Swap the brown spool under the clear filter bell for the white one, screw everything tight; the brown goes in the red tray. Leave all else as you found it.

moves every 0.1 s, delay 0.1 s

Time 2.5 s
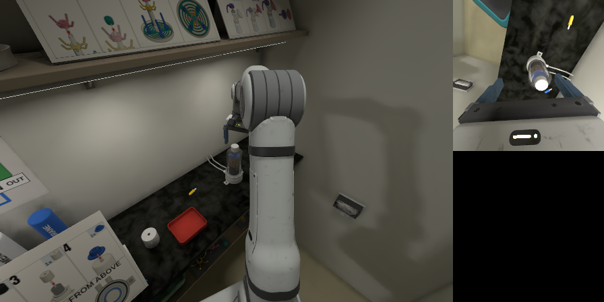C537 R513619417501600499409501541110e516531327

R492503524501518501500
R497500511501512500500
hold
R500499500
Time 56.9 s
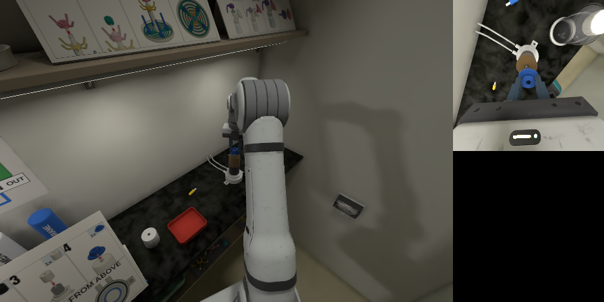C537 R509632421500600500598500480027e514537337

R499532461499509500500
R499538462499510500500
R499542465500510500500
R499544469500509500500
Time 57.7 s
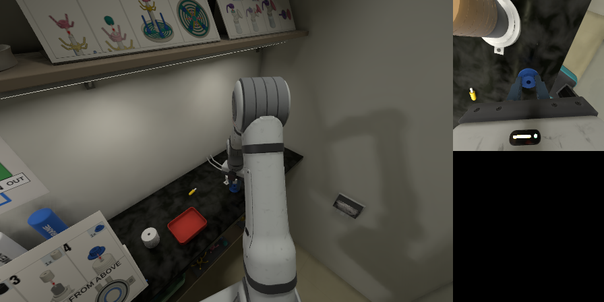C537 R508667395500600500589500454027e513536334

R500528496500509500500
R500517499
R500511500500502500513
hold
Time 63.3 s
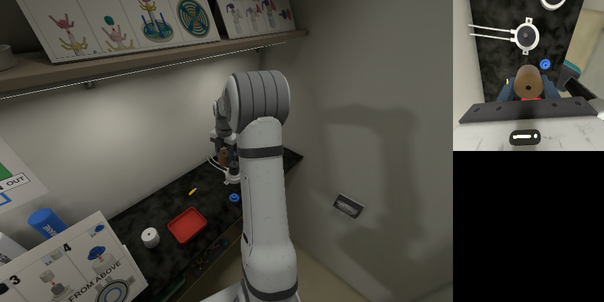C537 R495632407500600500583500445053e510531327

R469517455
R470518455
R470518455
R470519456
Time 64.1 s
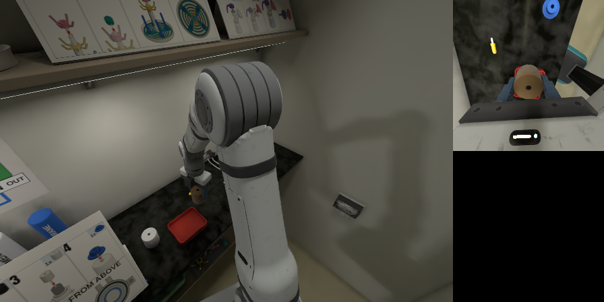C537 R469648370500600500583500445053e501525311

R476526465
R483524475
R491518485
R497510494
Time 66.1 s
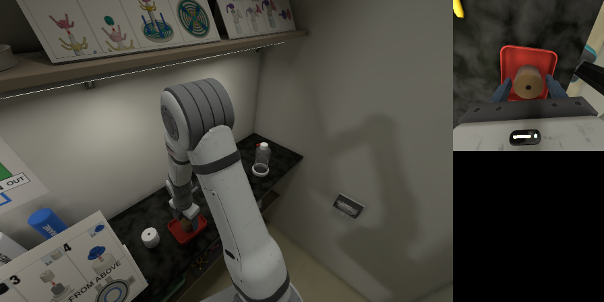C537 R459673356500600500583500445072e486533320

hold
hold
R500490500
R500480500500500500510
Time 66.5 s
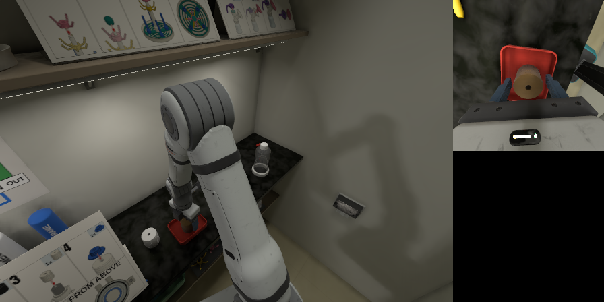C537 R459673356500600500583500445072e486533320

R497473498
R491473496
R478482490500502500500
R466492484500505500500
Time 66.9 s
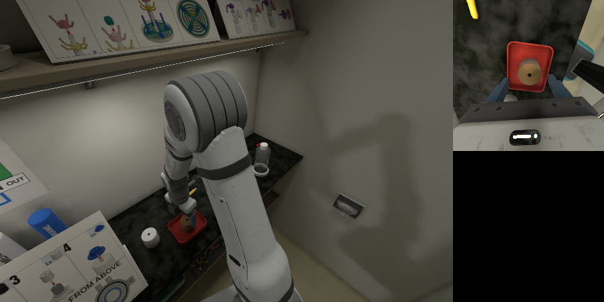C537 R457662355500600500583500445082e490528313

R457500480500506500500
R454504478500506500500
R455506478499506500500
R458505480499506500500
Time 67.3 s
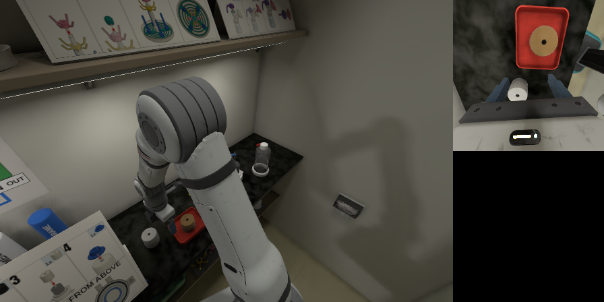C537 R439662347500600500578500438082e482529309

R468504485500506500500
R479502490500506501500
R490500495
hold
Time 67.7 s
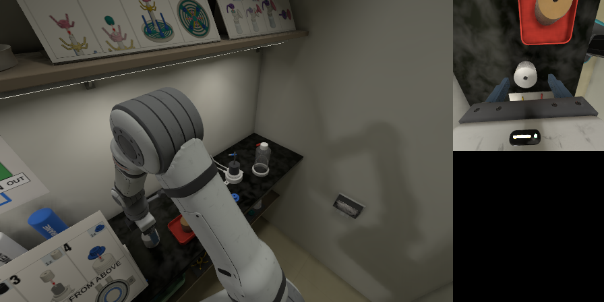C537 R427664341500600500573500431082e474533308

hold
hold
R500506503
R499513505
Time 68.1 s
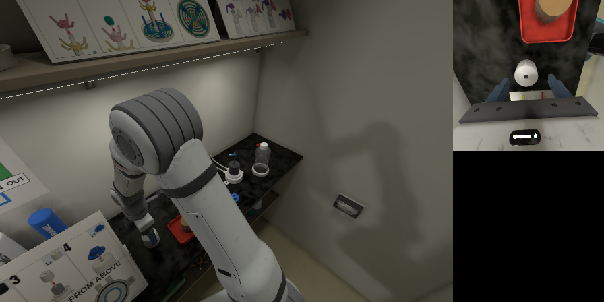C537 R426664341500600500573500431082e474533307

R498519504
R499521501
R500517500
R501512500
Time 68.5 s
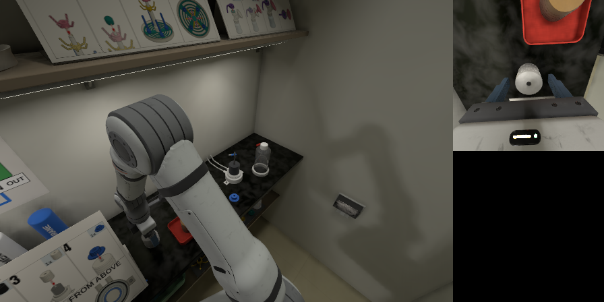C537 R426672343500600500573500431082e470536311

R501506500
hold
hold
R500499500500501500466
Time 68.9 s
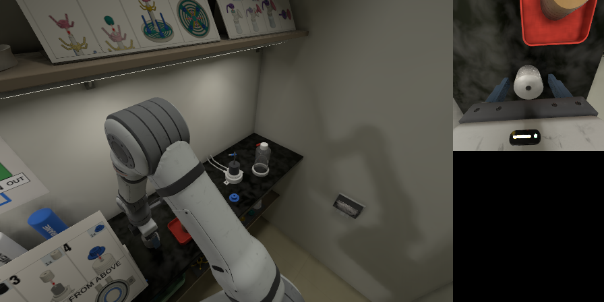C537 R426674343500600500573500431082e468538312

hold
R500500500500500500500
hold
hold
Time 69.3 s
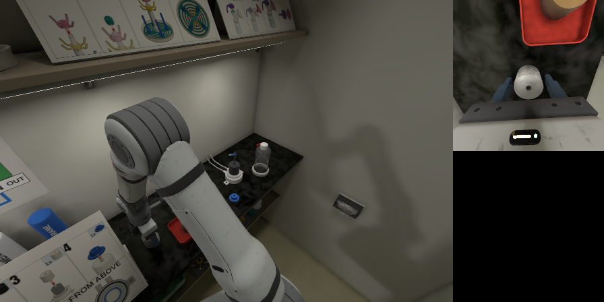C537 R426674343500600500572500431065e468538312

hold
hold
hold
R500500500500500500493
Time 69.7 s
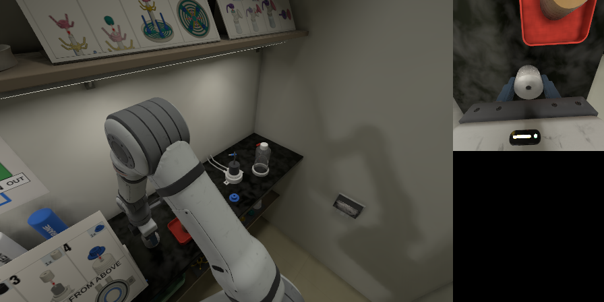C537 R426674343500600500572500431054e468538312

R500500500500500500504
hold
hold
hold
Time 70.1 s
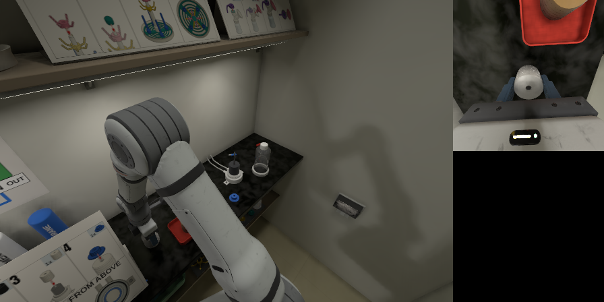C537 R426674343500600500572500431054e468538312

hold
hold
hold
hold
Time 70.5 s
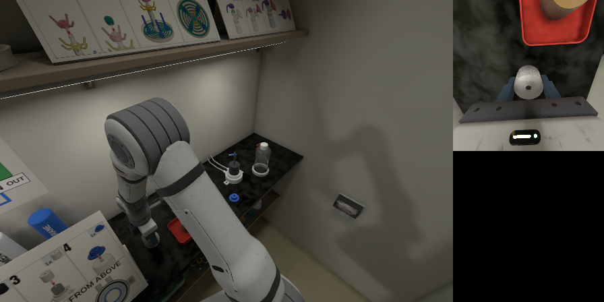C537 R426674343500600500572500431054e468538312

hold
R501490501
R504480504
R515475515500497500500
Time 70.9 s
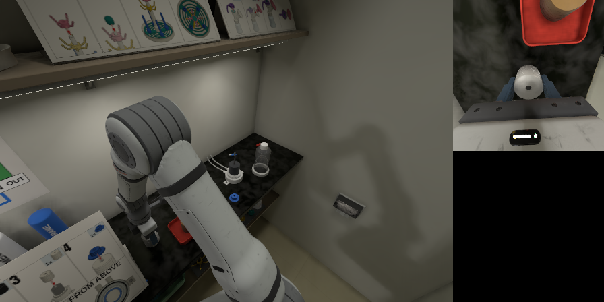C537 R427670343500600500572500431054e471536311

R526475526500494500500
R532476534500493500500
R535477537500494500500
R536478538501494499500
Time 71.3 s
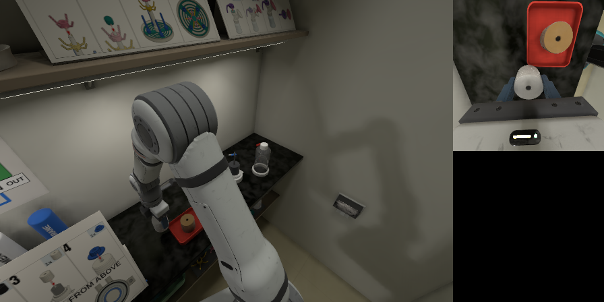C537 R437661354499600499577500437054e479532312

R536478538501493499500
R536479538500493500500
R536479538500493500500
R537480538501493499500
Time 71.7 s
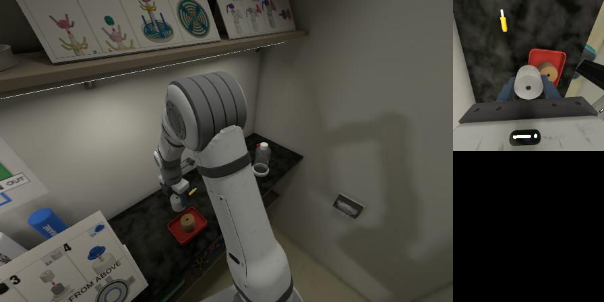C537 R453652370499600499583500445054e490529315

R537481538501493499500
R537481538500493500500
R536481539500494500500
R536481539500494500500
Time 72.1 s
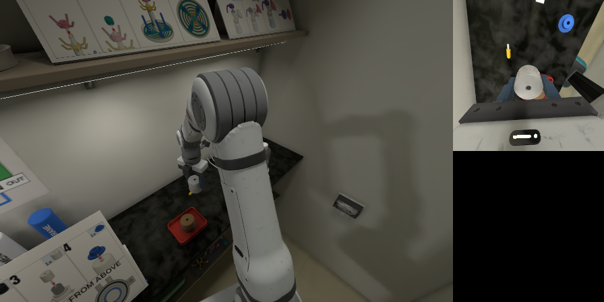C537 R469643386499600499589500453054e498528318

R536482538501493499500
R537482538501493499500
R537482539501493500500
R537483539500493500500
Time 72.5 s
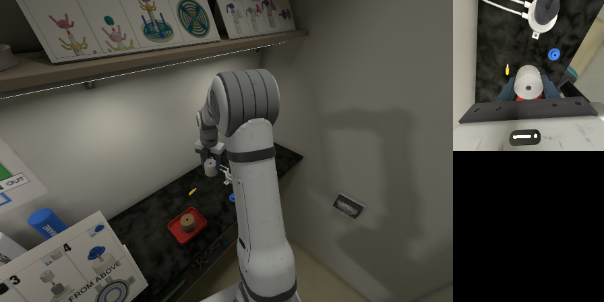C537 R484636402500600500593500462054e504530324

R537484539500493500500
R537485539500494500500
R537486538501494500500
R533491533501493499500
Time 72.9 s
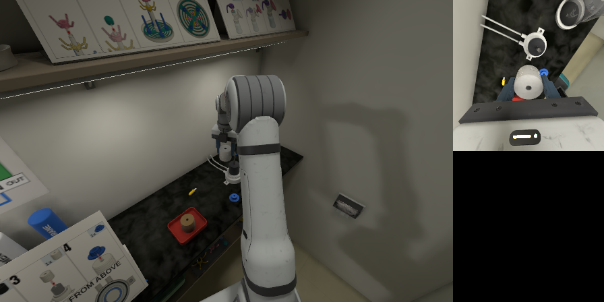C537 R500629418499600499596500471054e510534332

R526496526500493499500
R514503515500493500500
R505507506501495500500
R500507500501504500500
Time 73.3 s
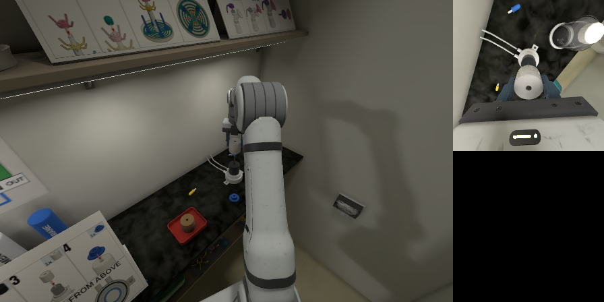C537 R509629427500600499598500482054e514539339

R499505499500514500500
R500504500500518500500
R500504500500518500500
R500502499500511500500
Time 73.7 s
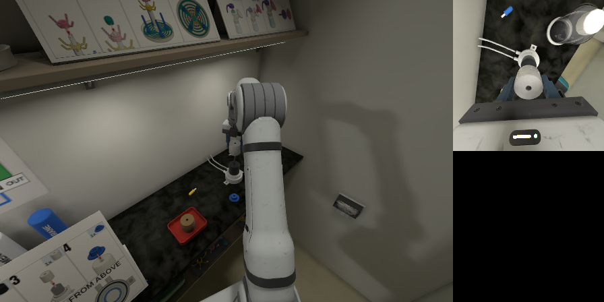C537 R510631427500600500593500463054e514540340

R500500500500504500500
hold
hold
R500509499
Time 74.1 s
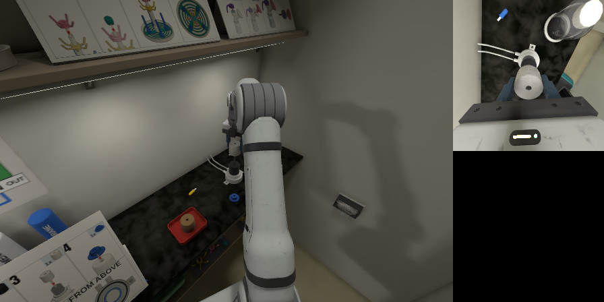C537 R509631428500600500590500457054e514540340

R500519499
R500528500
R500530500
R500529500
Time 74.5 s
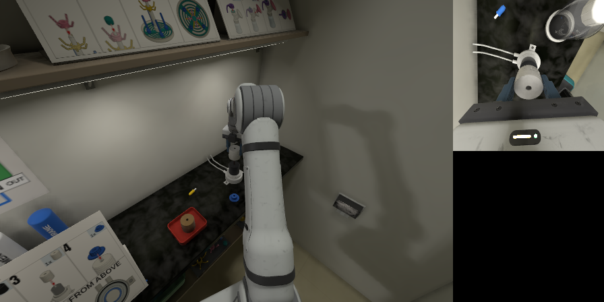C537 R509640427500600500590500457054e514542342

R500524500
R500517499
R500510500500500500518
hold
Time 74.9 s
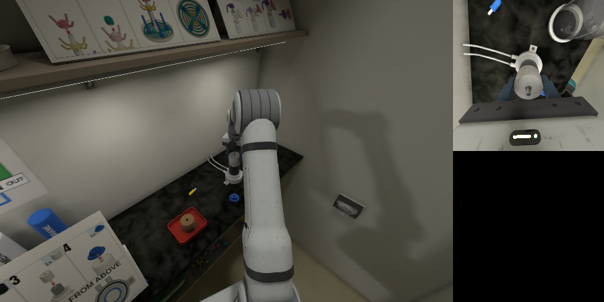C537 R509649427500600500590500457054e514545346

R501502500
hold
hold
R500499500
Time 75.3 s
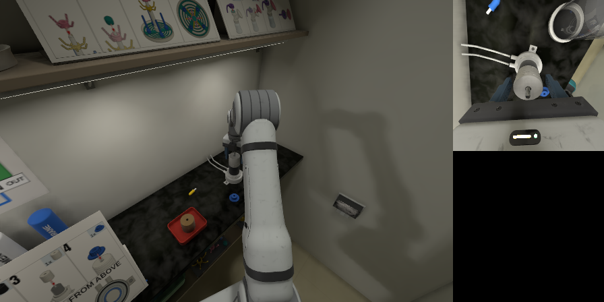C537 R510650427500600500590500457072e514546347

hold
hold
hold
R500490500
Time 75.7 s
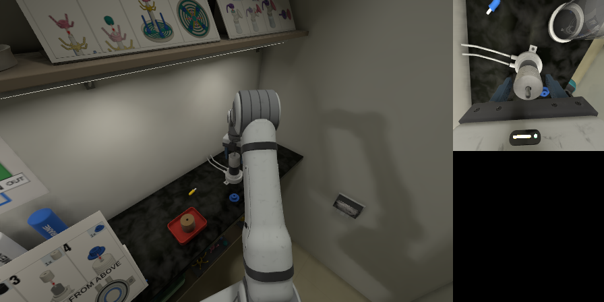C537 R510650427500600500590500457072e514546347

R500481499
R500472498500502500500
R500470495
R499479486500503500500
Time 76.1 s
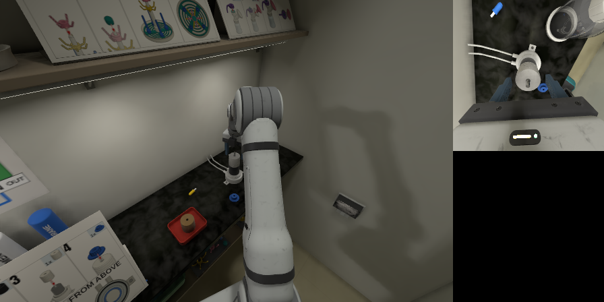C537 R510641427500600500590500456072e514543344

R499495475500503500474
R499512467500503500500
R500525463500502500500
R500533463500503500500
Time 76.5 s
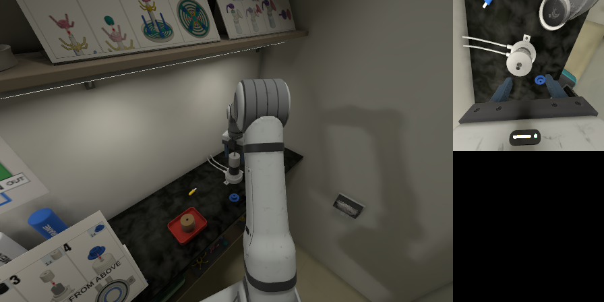C537 R509641416500600500588500452067e514537336

R499536465500503500500
R499538467499503500500
R499539469499503500500
R500540473
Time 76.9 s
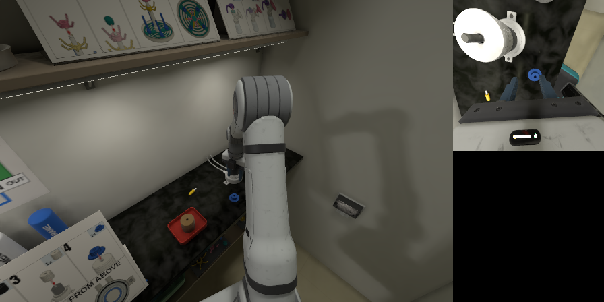C537 R509657402500600500586500449046e514535333

R500538478500502500500
R500530486500503500500
R500520493500503500500
R500510497
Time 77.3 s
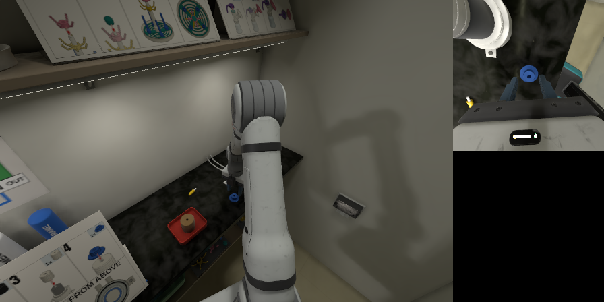C537 R508672393500600500584500445046e513539338

hold
hold
hold
R500506500
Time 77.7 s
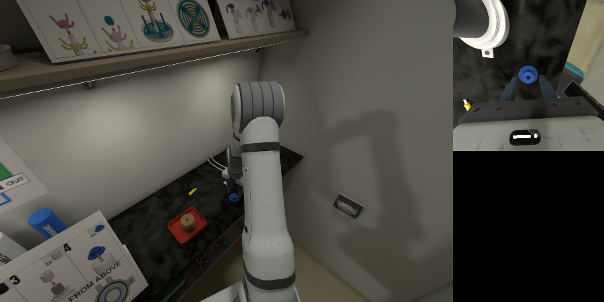C537 R508673393500600500583500445046e513539339

R500512500
R500514500
R500510500
R500505499
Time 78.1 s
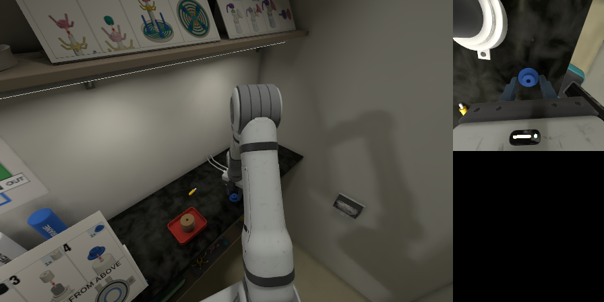C537 R508677393500600500583500445046e513541341

R500502500
hold
R500500500500500500469
R500499500
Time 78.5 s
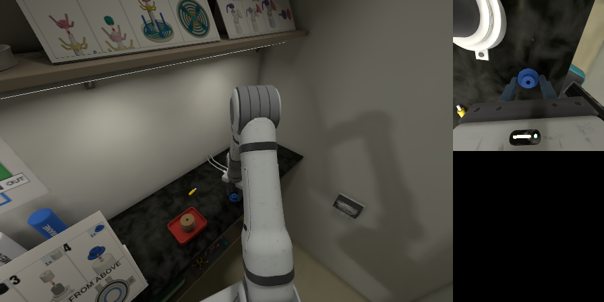C537 R508678393500600500583500445046e512542342

hold
hold
hold
hold
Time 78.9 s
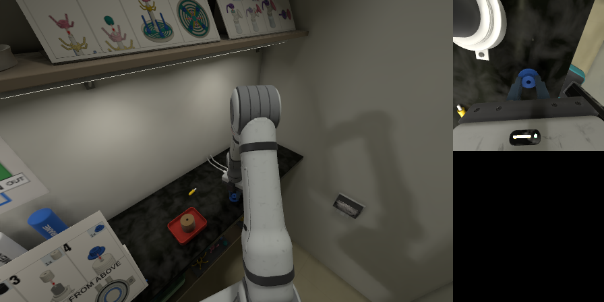C537 R508678393500600500583500445027e512542342

hold
hold
R500490500
R500479500
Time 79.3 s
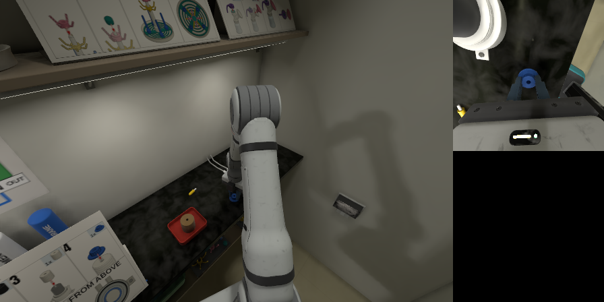C537 R508678393500600500583500445027e512542342

R501466502500497500500
R501457505500494500500
R500452511500492500500
R500451516500491500500
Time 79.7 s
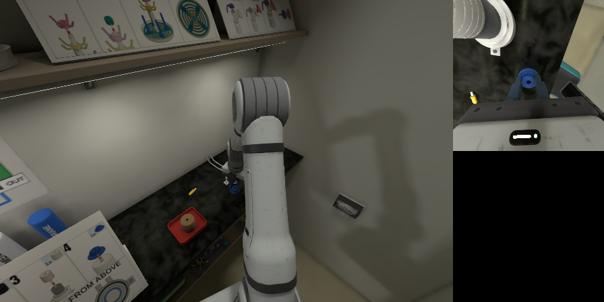C537 R508663395500600500586500450027e513536335

R500453522500492500500
R500456527500492500500
R500460533500492500500
R501465537500492500500
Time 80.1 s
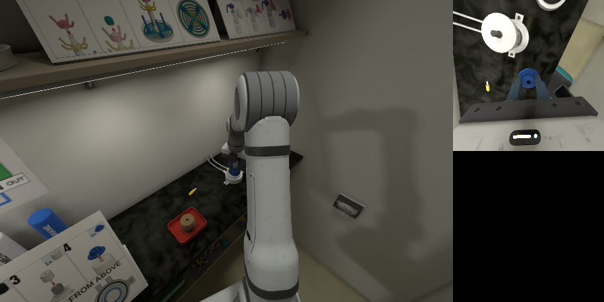C537 R509643405500600500592500461027e514532328

R501471541500492500500
R501477542500492500500
R500488536500492500500
R501499527500492500500
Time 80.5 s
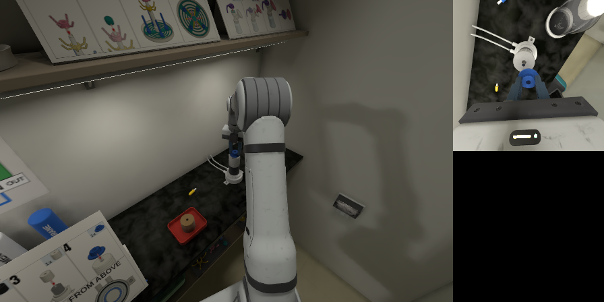C537 R509632422500600499596500472027e514536335

R501506515501492500500
R500508505501493500500
R500506500501503500500
R500504499500513500500
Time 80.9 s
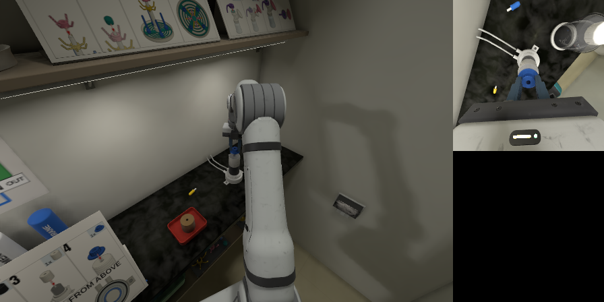C537 R509634427500600500598500482027e514541341

R500503500500518500500
R500503500500519500500
R500503499500519500500
R500502499500518500500
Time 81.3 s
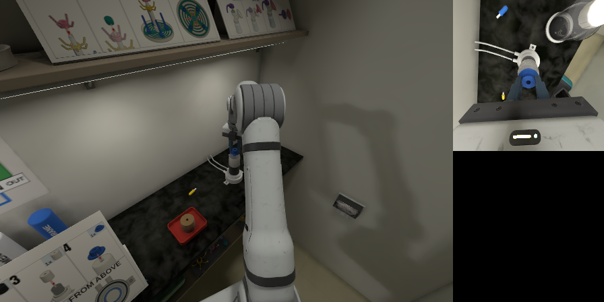C537 R509635427500600500590500457027e514541341

R500501500500511500500
R500500500500504500500
hold
hold
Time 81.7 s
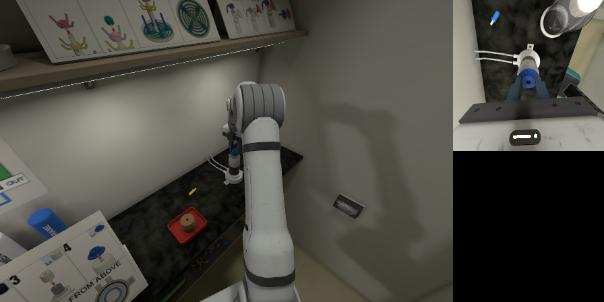C537 R509636427500600500583500445027e514541341

R500504500
R500509500
R500510500
R500506500500504500500
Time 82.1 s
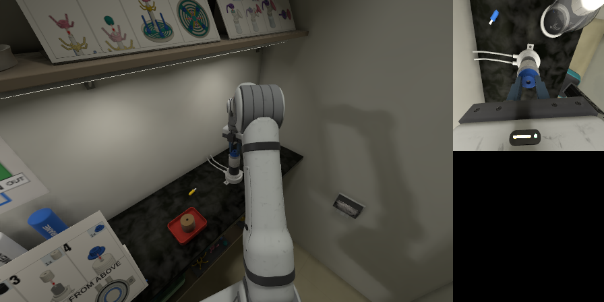C537 R509638427500600500584500445027e514542342

R500502500500523500500
R500501500500544500500
R500501500500555500500
R500501500500558500500
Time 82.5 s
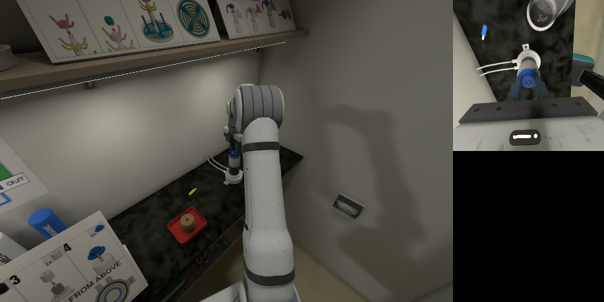C537 R509639427500600500554500416027e514542343

R500501500500558500500
R500501500500558500500
R500501500500558500500
R500501500500557500500
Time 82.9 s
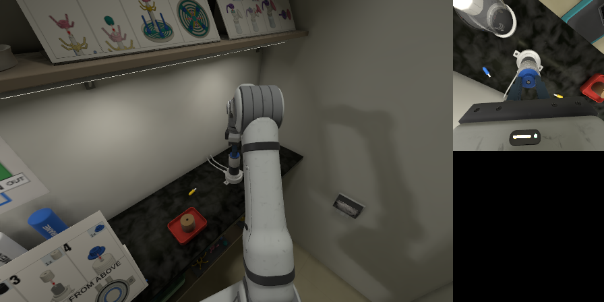C537 R509639427500600500473500404027e514542343

R500501500500557501500
R500501500500558501500
R500501500500558500500
R500501500499558500500
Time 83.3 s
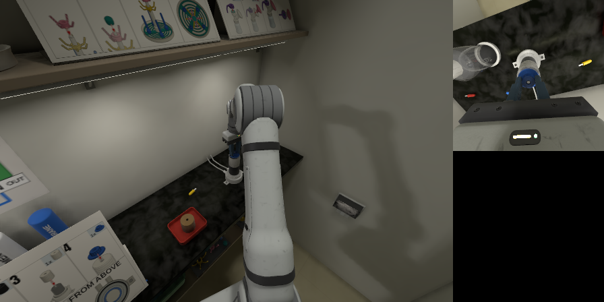C537 R509639427500600500411501455027e514542343

R500501500499558501500
R500501500500558501500
R500501500500557500500
R500501500500557500500
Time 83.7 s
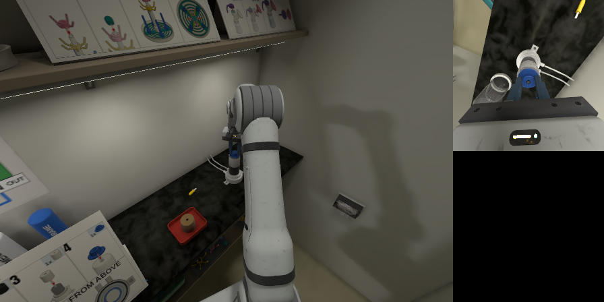C537 R509639427500600500411500545027e514542343

R500501500500558500500
R500501500500558500500
R500501500500558500500
R500501500500558500500
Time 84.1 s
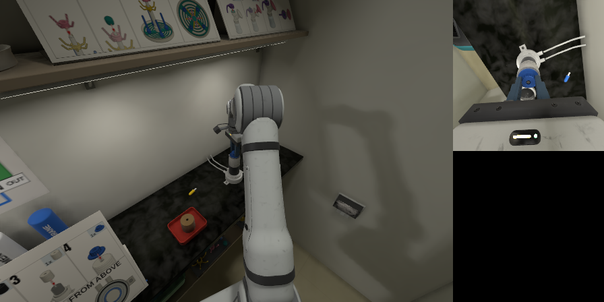C537 R509639427500600500464500593027e514542343

R500501500500558500500
R500501500500557500500
R500501500500557500500
R500501500500558500500
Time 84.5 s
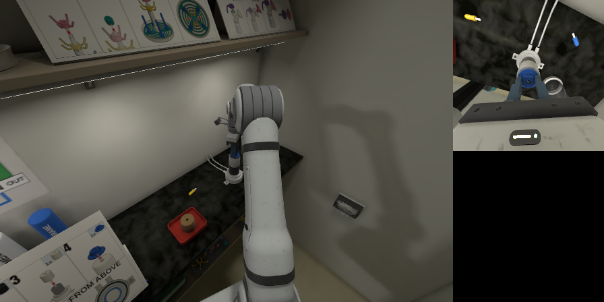C537 R509639427500600500544500590027e514542343

R500500500500558500500
R500500500500554500510
R500500500500534500509
R500500500500510500500
